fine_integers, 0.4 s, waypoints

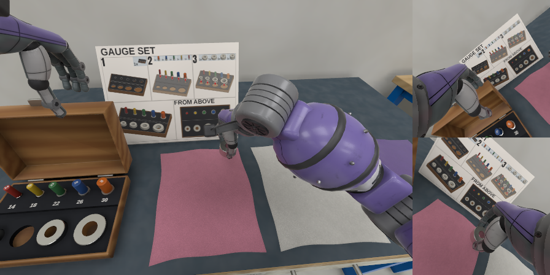R 494 -52 932, 0 0 -100, 98 18 0, 36, tips 15 19 124, 21 69 125, 4 70 126, -12 63 122. L 457 239 1103, 0 1 -100, -100 0 0, 61, tips 15 -9 125, 21 -84 125, 4 -85 125, -12 -85 122. Base. Head 0 46. Camera 175 0 1288, 70 0 -72, 0 -100 0
49376,-5214,93236,20135,24102,-8,3566,1474,1877,12445,2065,6894,12545,439,6994,12599,-1236,6316,12192,45742,23898,110307,-22245,22157,91,6058,1467,-886,12475,2060,-8404,12549,395,-8484,12538,-1221,-8490,12194,0,0,0,6,7987

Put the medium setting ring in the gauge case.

49426,-5177,93319,20132,24105,-10,2113,1705,4432,11838,1997,5415,12149,478,5970,12275,-1239,6356,12196,45739,23919,110282,-22286,22134,87,6083,1452,-896,12475,2059,-8388,12549,394,-8467,12535,-1220,-8507,12195,-438,914,19,6,7972
